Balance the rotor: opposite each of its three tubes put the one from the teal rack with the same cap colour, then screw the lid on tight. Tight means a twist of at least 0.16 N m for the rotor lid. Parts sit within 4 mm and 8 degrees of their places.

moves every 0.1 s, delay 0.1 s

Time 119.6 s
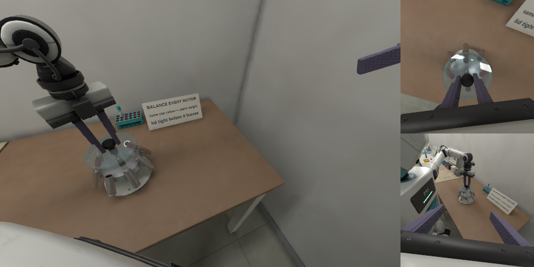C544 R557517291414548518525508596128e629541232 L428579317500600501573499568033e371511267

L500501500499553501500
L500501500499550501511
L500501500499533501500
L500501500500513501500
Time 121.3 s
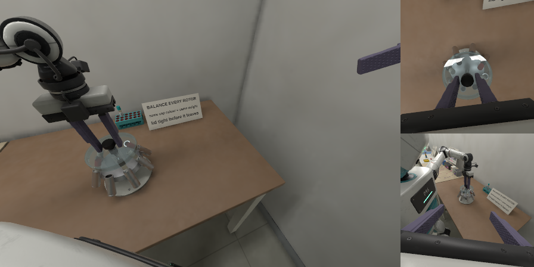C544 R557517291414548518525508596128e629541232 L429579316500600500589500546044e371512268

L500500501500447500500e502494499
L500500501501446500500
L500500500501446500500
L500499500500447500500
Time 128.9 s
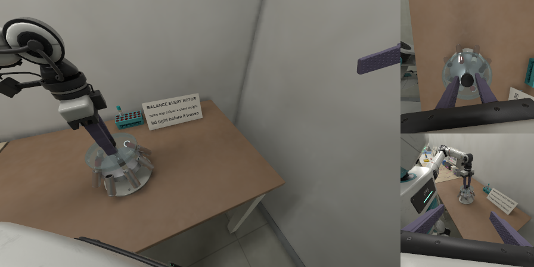C544 R557517291414548518525508596128e629541232 L429579316499600500438500579044e372509268

L500500499500447500500
L500500500500447500500
L500500500500446500500
L500500500501446500500
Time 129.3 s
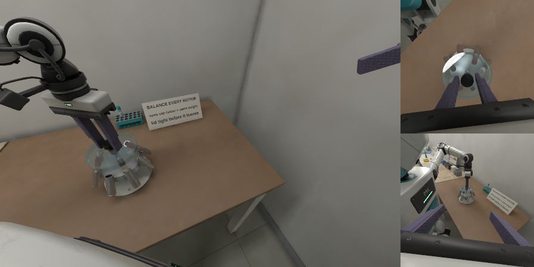C544 R557517291414548518525508596128e629541232 L429579316500600499400500507044e373505267

L500499500501447500500e505489496
L500500500500447500500
L500500500500446500500
L500500500500446500500
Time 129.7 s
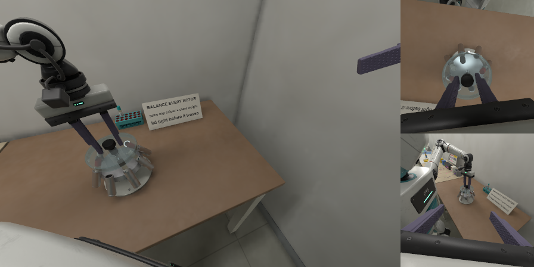C544 R557517291414548518525508596128e629541232 L429579316500600500427500431044e376499265

L500500500500447500500
L500500500500447500500
L500499500500447500500
L500499500500447500500e515482495
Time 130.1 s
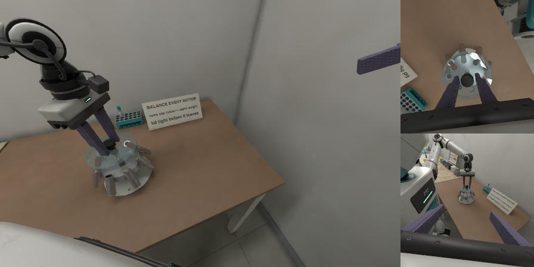C544 R557517291414548518525508596128e629541232 L429579316500600500502500400044e381490262

L500500500500450500482
L500500500500467500500
L500500500500487500500
L500500500500497500500
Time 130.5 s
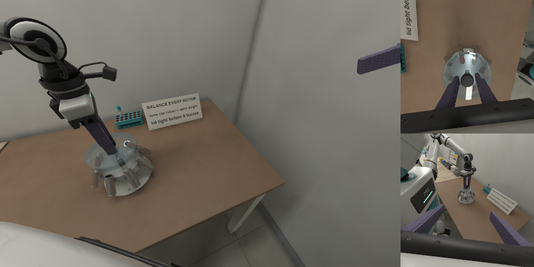C544 R557517291414548518525508596128e629541232 L429579316500600500558500419041e388483260

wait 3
L500500500500500500504
hold
hold
L500500500500523500500
L500500500500546500500
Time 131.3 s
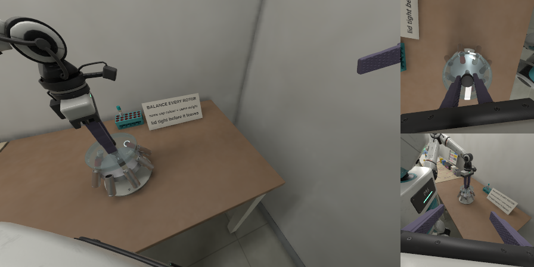C544 R557517291414548518525508596128e629541232 L429579316500600500555500417033e388482260

L500500500500553500500
L500500500500553500500
L500500500499553500500
L500500500499553500500e486522507
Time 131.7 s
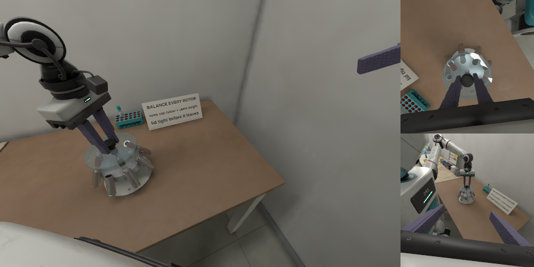C544 R557517291414548518525508596128e629541232 L429579316500600500477500403033e381491262

L500500500499553500500
L500500500499553500500
L500500500500553500500
L500501501500554500500
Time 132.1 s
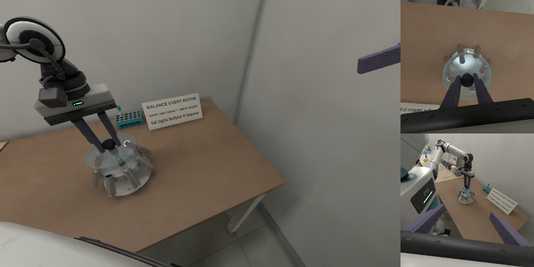C544 R557517291414548518525508596128e629541232 L429579316500600500413500451033e376500265

L500501501500554500500
L500501501500553500500
L500501501500553500500
L500501501500553500500
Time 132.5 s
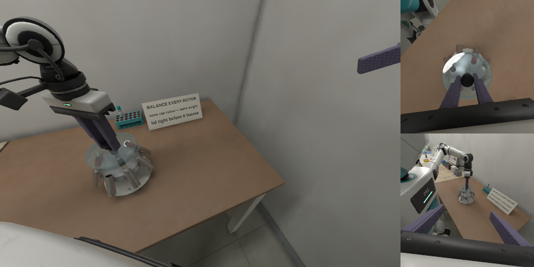C544 R557517291414548518525508596128e629541232 L428579316500600500405500532033e373506267

L500501501500553500500
L500501500500553500500e497511504
L500501500500554500500
L501501500500554500500
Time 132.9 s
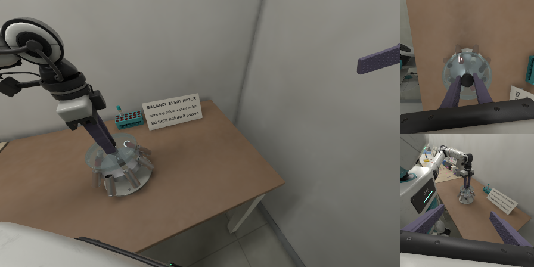C544 R557517291414548518525508596128e629541232 L428579316500600500459499591033e371510268

L501501500500553500500
L501501500500553500500
L501501500500554500500e498509502
L500501500500554500500
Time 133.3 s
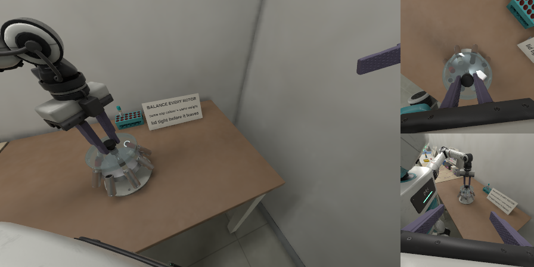C544 R557517291414548518525508596128e629541232 L429579317500600501540499592033e370513269

L500501500499553500500
L500501500499553500500
L500501500500553500500
L500501500500550500511
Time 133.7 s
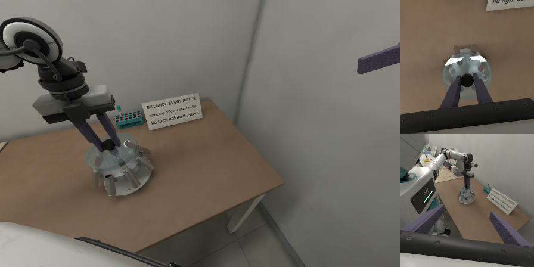C544 R557517291414548518525508596128e629541232 L429579317501600500595499533033e370516269

L500501500500533500500
L500501500500513501500
L500501500500503501500
L500500500500501500500
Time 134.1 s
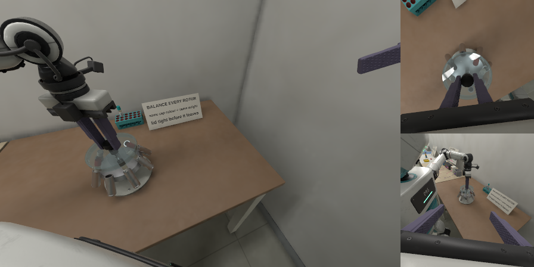C544 R557517291414548518525508596128e629541232 L429579317500600500600500492039e370516270

hold
hold
L500500500
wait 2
L500500500500477500500e500501501
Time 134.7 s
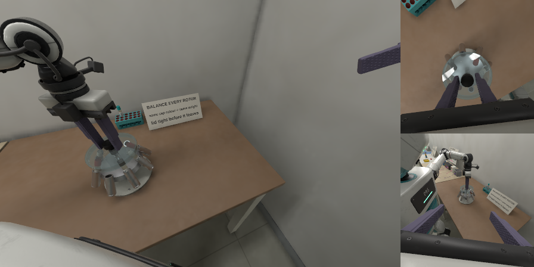C544 R557517291414548518525508596128e629541232 L429579317500600500600500492044e370516269

L500500500500453500500
L500500500500446500500
L500500500500447500500
L500500500500447500500
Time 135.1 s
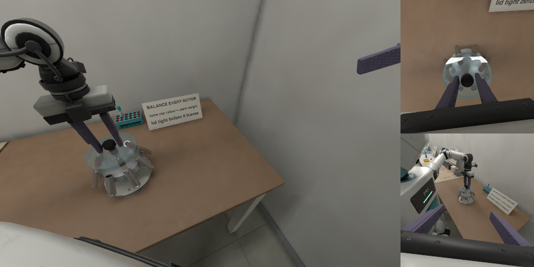C544 R557517291414548518525508596128e629541232 L429579317500600500583500555044e370516269

L500500500500446500500e500498499
L500500500500446500500
L500500500501446500500
L500500500501446500500
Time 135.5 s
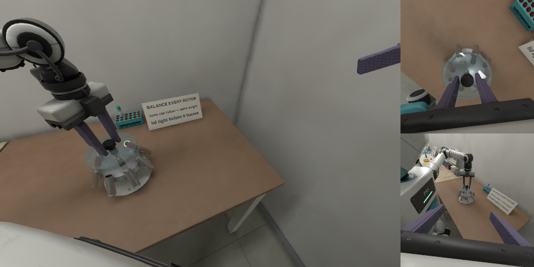C544 R557517291414548518525508596128e629541232 L429579317500600500516500599044e371513269

L500500500500446500500
L500500500500446500500
L500500500500447500500e501495498
L501500500501447500500
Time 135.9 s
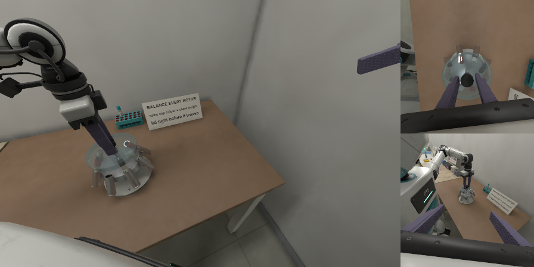C544 R557517291414548518525508596128e629541232 L428580316499600500437500578044e372509268

L500500500501446500500
L500500500500446500500
L500500500500446499500
L500500500500446500500
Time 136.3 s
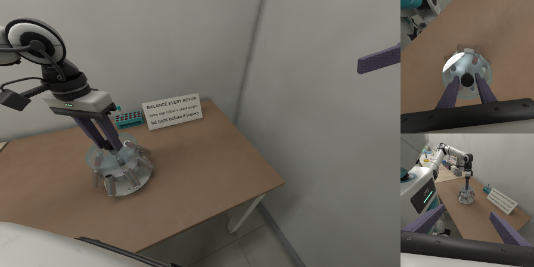C544 R557517291414548518525508596128e629541232 L429579317499600500400499506044e373505267

L500499500500447500500e505488497
L500500500500447500500
L500500500500446500500
L500500500500446500500
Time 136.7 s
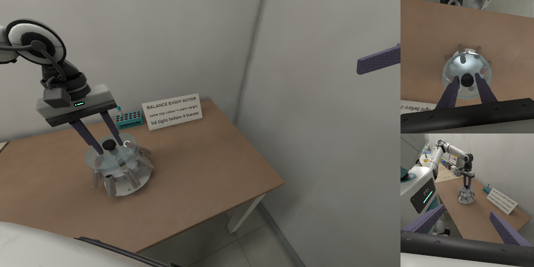C544 R557517291414548518525508596128e629541232 L429580316500600499428500430044e375500265

L500500500500447500500
L500500500500447501500e512482495
L500500500500446501500
L500500500500446500500
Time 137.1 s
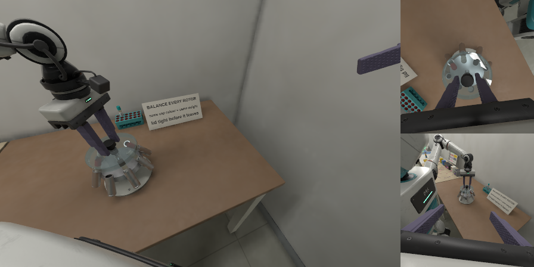C544 R557517291414548518525508596128e629541232 L429580316500600499503499400044e380492263

L500499500501450500482
L501499500501468500500
L501500500500487500500
hold
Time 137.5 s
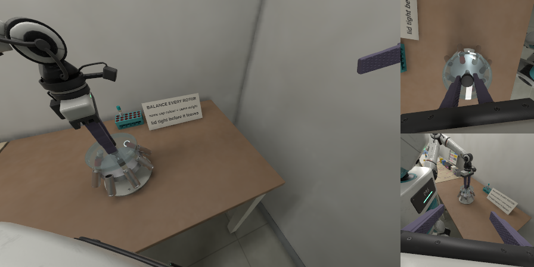C544 R557517291414548518525508596128e629541232 L428579317500600500559500420033e387483260

hold
hold
L500501500500500499504
hold
hold
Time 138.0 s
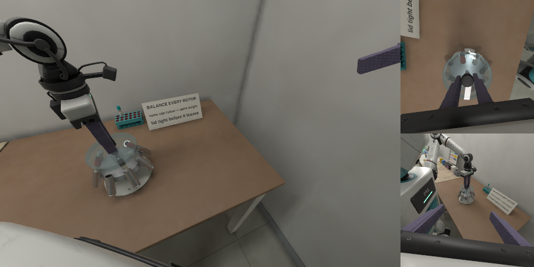C544 R557517291414548518525508596128e629541232 L429579317500600501561500420033e387483260

L500501500499523500500
L500501500499546500500e482521507
L500501500499553500500
L500501500499554500500
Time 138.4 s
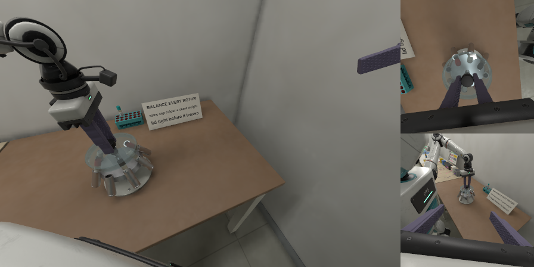C544 R557517291414548518525508596128e629541232 L429579316500600500520500402033e384487261

L500501500499554500500
L500501500499553500500
L500501500499553500500
L500501500499554500500
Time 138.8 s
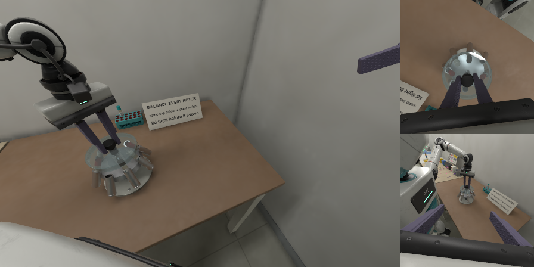C544 R557517291414548518525508596128e629541232 L429579316500600500441500419033e378496264

L500501500499554500500
L500501501500553500500
L500501501500553500500e493516505
L500501501500554500500
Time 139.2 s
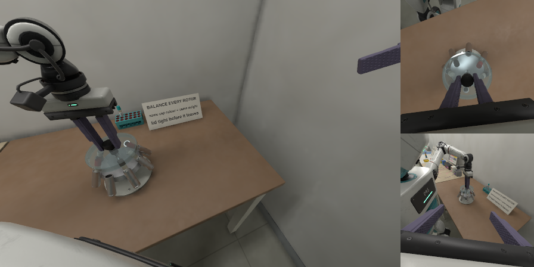C544 R557517291414548518525508596128e629541232 L429579316500600500401500490033e374503266

L500501501500554500500
L500501501500553500500
L500501501500553500500
L500501500500554500500
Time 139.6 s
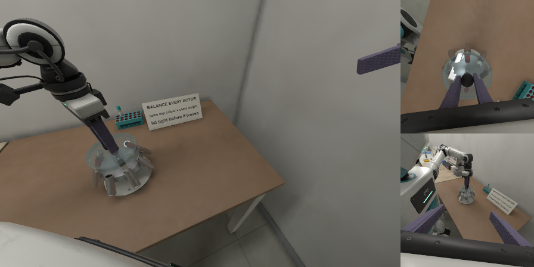C544 R557517291414548518525508596128e629541232 L428580316499600500425499566033e372509268

L500501500500554500500e497510502
L500501500500553500500
L500501500500553500500
L500501500500554500500
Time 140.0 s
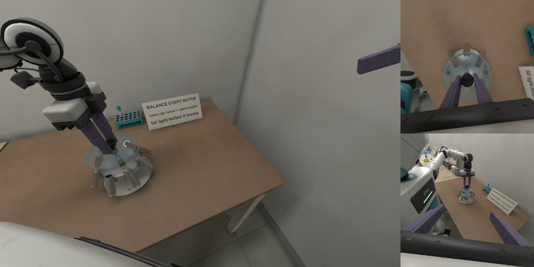C544 R557517291414548518525508596128e629541232 L428579316500600501499499600033e371512268

L500501500500554500500e499507503
L500501500500553500500
L500501500500553500500
L500501500500554500500
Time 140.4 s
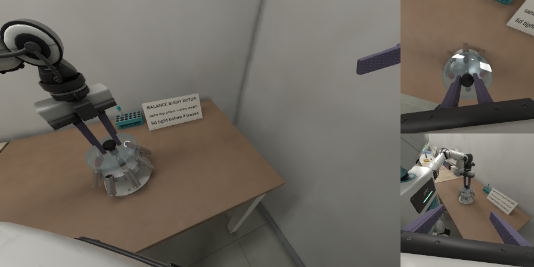C544 R557517291414548518525508596128e629541232 L428580317500600501573499568033e370516269

L500501500500554501500e500505503
L500501500500550501511
L500501500499532500500
L500501500499513500500
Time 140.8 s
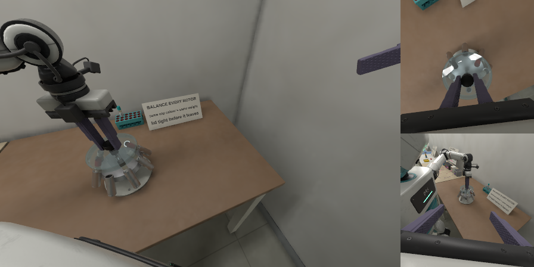C544 R557517291414548518525508596128e629541232 L429580317501600501600499498033e369518270

L500501500500504501500
hold
hold
hold
